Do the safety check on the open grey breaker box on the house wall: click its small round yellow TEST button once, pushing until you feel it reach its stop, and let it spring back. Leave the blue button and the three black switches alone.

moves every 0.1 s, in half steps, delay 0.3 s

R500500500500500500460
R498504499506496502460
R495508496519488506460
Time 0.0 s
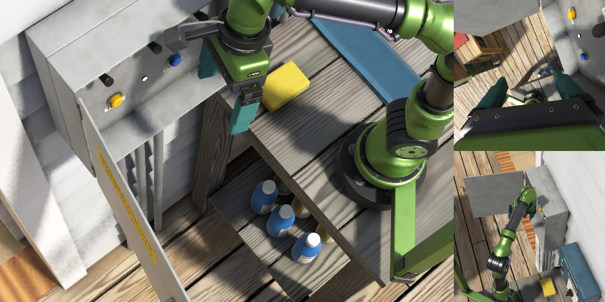C569 R521748357490597476460518590094e602714368

R494512495528482508460
R491514495531480510460
R490516497531480510460
R489516498531480510460
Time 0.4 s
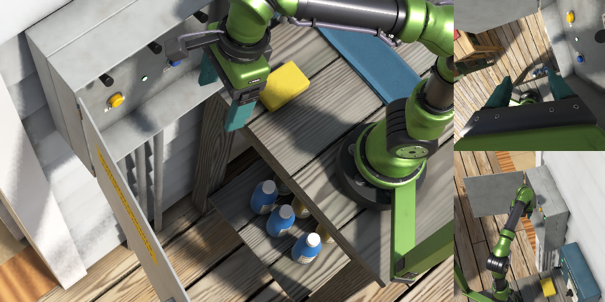C569 R521749356489598484454509588066e602714367

R484516500531480510470
R483516501531480510500
R482516500529480509500
R480516502529480509500
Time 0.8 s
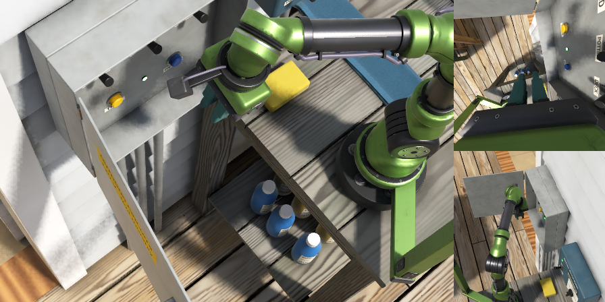C569 R518752356482598504441486580008e603714367

R480518502531480510500
R479516503531480510500
R477516502531480510500
R476516503531480510500
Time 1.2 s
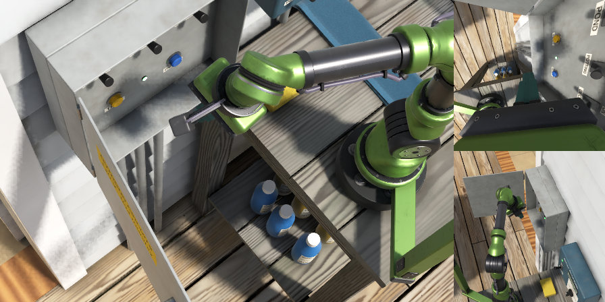C569 R514756356473594523432465565000e603714366

R476516503531480510500
R473516503529480509500
R473516503529480509500
R473516503531480510500
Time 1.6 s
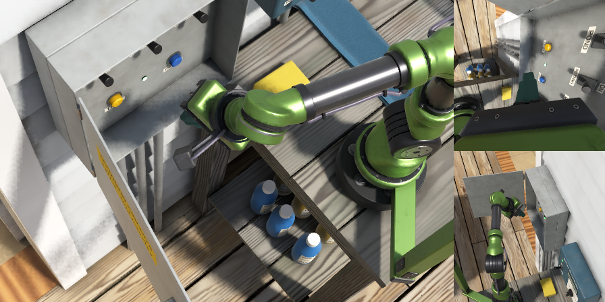C569 R509759357461584538428447543000e603714365

R475516502531480510500
R473516501531480510500
R473514501531480510500
R473514503529480509500
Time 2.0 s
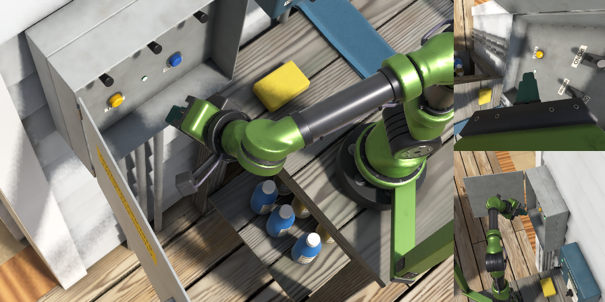C569 R504763358449570549427434519000e602714365

R477512502528482508500
R482510500523486507500
R486506498515490505500
R493502499507494504500
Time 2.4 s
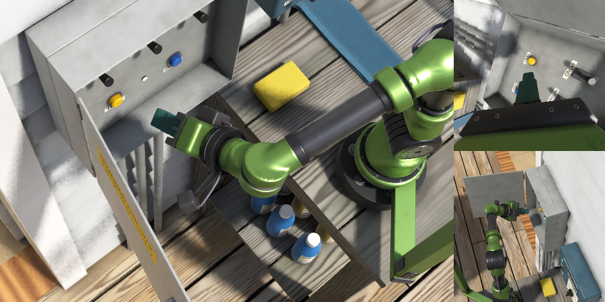C569 R498766358437555555431428493000e600714364

R497502500
hold
hold
R497504503503500500500
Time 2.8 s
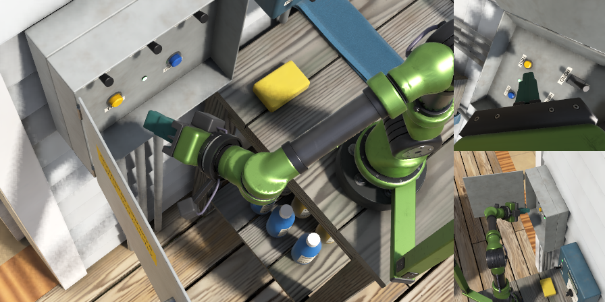C569 R495767358431547556435427481000e598715364

R480528514510492503500
R459552526520486507500
R454558532523486507500
R458548530517488504500
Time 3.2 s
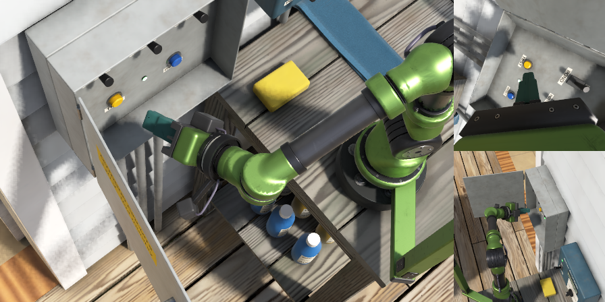C569 R494768358431545556435427479000e597715364

R468532525509494502500
R476516522
R482506518
R484500518
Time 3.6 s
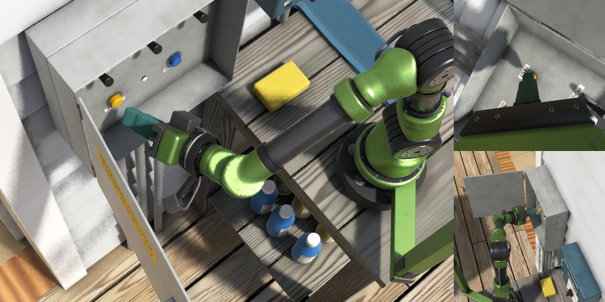C569 R485779365424535554441428463000e588716363

R489500516
R489500516
R488500514
hold
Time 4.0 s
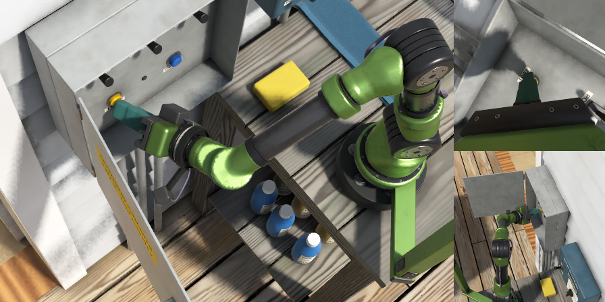C569 R482780368424535554441428463000e585717363

hold
R508500491500500500540
R529498467500500500540
R551494444500500500540
